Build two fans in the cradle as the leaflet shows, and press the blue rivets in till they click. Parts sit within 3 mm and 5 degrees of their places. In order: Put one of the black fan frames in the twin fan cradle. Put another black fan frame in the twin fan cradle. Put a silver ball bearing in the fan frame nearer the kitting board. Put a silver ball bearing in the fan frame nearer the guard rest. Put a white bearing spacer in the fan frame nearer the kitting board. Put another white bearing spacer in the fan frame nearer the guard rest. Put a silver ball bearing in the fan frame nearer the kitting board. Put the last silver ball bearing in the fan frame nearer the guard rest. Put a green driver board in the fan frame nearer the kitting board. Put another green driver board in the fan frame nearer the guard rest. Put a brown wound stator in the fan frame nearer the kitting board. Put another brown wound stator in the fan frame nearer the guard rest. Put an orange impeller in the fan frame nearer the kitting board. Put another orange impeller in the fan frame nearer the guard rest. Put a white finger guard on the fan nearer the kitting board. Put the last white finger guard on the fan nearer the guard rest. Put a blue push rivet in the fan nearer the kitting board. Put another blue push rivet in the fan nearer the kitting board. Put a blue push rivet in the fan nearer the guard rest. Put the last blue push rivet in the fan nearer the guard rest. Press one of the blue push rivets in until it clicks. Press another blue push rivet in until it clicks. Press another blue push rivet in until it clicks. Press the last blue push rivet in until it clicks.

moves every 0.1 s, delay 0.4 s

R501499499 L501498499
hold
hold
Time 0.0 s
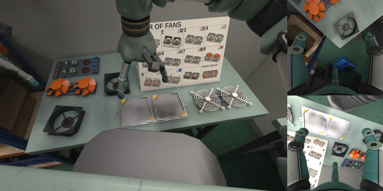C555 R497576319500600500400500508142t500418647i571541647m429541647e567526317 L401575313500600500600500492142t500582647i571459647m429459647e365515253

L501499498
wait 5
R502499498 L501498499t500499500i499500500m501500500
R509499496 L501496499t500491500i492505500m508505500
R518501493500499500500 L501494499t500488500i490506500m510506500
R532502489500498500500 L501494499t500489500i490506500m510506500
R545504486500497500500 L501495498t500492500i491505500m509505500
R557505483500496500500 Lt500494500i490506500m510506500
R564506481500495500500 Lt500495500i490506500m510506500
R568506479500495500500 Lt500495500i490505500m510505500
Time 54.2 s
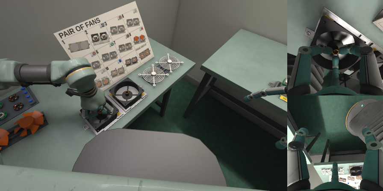C555 R595587291500600500401500484142t500418647i571541647m429541647e646542244 L455628316500600500472500596021t500518632i516491632m484492632e386564304

L500491499501506500500
L498483499501512500500
L490474499500519500500
L479470498500522500500
L462473498500525500500
L448480497500526500500
L437489497500527500500
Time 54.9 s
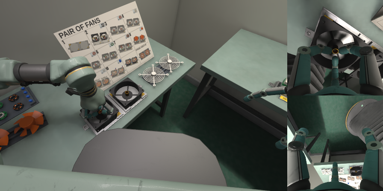C555 R595587291500600500401500484142t500418647i571541647m429541647e646542244 L455626316500600501479499598021t500518632i516491632m484491632e385561304

L432495497500528500500
L431498497500528500500
L431499497500528500500
L431499497500528500500
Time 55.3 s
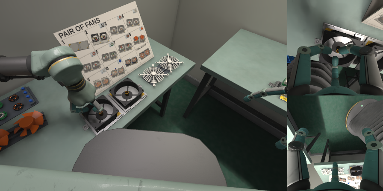C555 R595587291500600500401500484142t500418647i571541647m429541647e646542244 L444618316500600500504500600021t500518632i516491632m484491632e375554293

L431498496500528500500
L430498496500528500500
L430499495500528500500
L431499494500528500500
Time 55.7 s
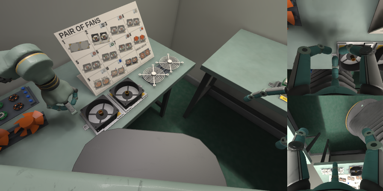C555 R596587291500600500401500484142t500418647i571541647m429541647e646542244 L423618315500600500533500595021t500518632i516491632m484491632e364551274

L431499493500528501500
L431499491500529501500
L431499490500529501500
L432499488500529500500e497503466
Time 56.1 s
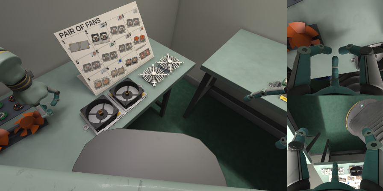C555 R596587291500600500401500484142t500418647i571541647m429541647e646542244 L402618315501600500558500581021t500518632i516491632m484491632e358551257

Re500503503 L432499487501528500500e498504470
L432498486501528500500
L432498486501528501500
L432499486500528501500
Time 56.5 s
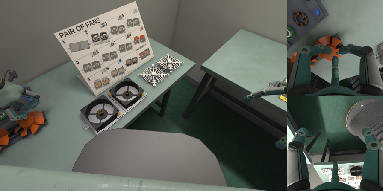C555 R596587291500600500401500484142t500418647i571541647m429541647e646542244 L381618312501600500579500561021t500518632i516491632m484491632e357550246

L433500486500528501500
L433501486500528501500
L434503486500528501500
L440509487500528501500
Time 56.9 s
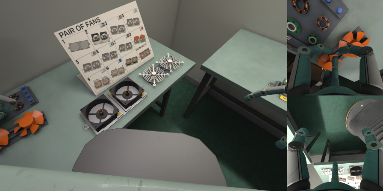C555 R596586291500600500401500484142t500418647i571541647m429541647e646542245 L361617309501600500593499536021t500518632i516491632m484491632e357551238

L450515489500527501500
L466519493500525500500
L480519495500522500500
L491514498500516500500
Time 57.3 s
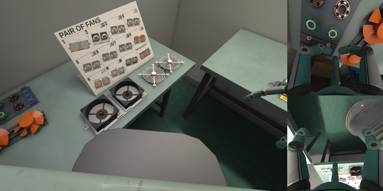C555 R596586291500600500401500484142t500418647i571541647m429541647e646542245 L340618305501600500600499507021t500518632i516491632m484491632e357550237

hold
hold
hold
hold
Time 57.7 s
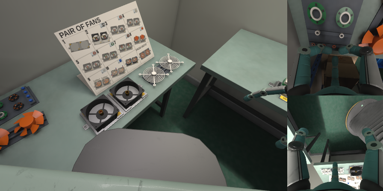C555 R596586291500600500401500484142t500418647i571541647m429541647e646542245 L329625303501600499598499479021t500518632i516491632m484491632e357550240

hold
hold
hold
L502498499
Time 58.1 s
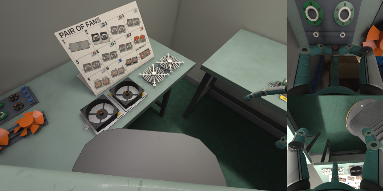C555 R596586291500600500401500484142t500418647i571541647m429541647e646542245 L329626303501600499597499476021t500518632i516491632m484491632e357550240

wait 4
Re500499501 L501504498e500504499
L502509498
L502514498501500501500
L501515498
L501514499
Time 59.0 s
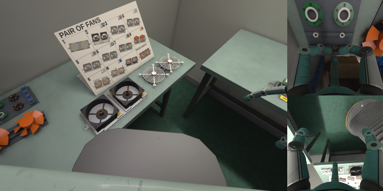C555 R596586291500600500401500484142t500418647i571541647m429541647e646542245 L329626303501600500597499476021t500518632i516491632m484491632e357550240

L501510499500500500500
L501506499
hold
hold
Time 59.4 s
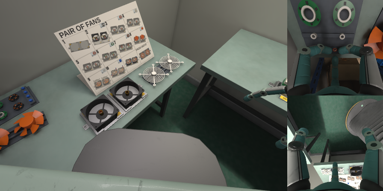C555 R596586291500600500401500484142t500418647i571541647m429541647e646542245 L329631302500600500597500476021t500518632i516491632m484491632e357551240

hold
hold
Lt500495500i496502500m504502500
hold
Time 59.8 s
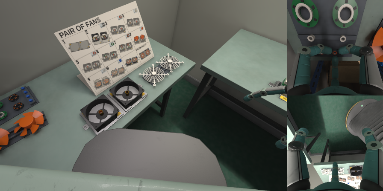C555 R596586291500600500401500484142t500418647i571541647m429541647e646542244 L329632302500600500597500476021t500518632i516491632m484491632e357551241

Li496502500m504502500
Lt500496500i496502500m504503500
Lt500496500i496502500m504503500
Lt500496500i496502500m504503500
Lt500500499i498501498m502501498
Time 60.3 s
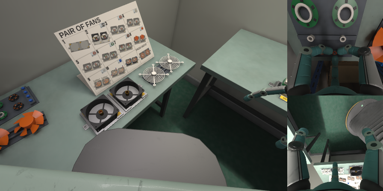C555 R596586291500600500401500484142t500418647i571541647m429541647e646542245 L329632302500600500597500476013t500514632i512493632m487493632e357551241

Lt500498498i495503496m505502496
hold
Lt500497498m504502497
Lm504503497
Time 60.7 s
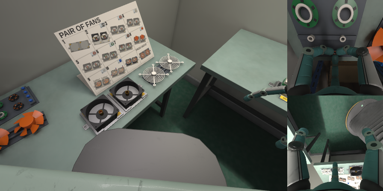C555 R596586291500600500401500484142t500418647i571541647m429541647e646542245 L329632302500600500597500476008t500511633i510494633m490494633e357551241

L500500499t500496497i495504496
Lt500495497i494504496m505504496
hold
Lt500494496i493505494m507504495
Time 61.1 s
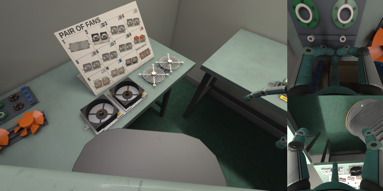C555 R596586291500600500401500484142t500418647i571541647m429541647e646542245 L329632302500600500597500476007t500512632i510494632m491494632e357551241

hold
L500499499
L500498499
L500496499
L500491499
L501483499
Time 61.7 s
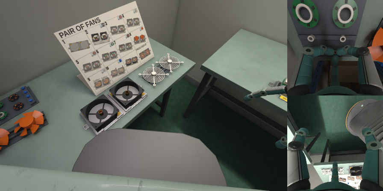C555 R596586291500600500401500484142t500418647i571541647m429541647e646542245 L329632302500600500597500476007t500512632i510495632m490494632e357551241

L501471499t500495497i493503496m506504496
L501457499t500496498i495503497m504503497
L507448500t500496497
L518445504
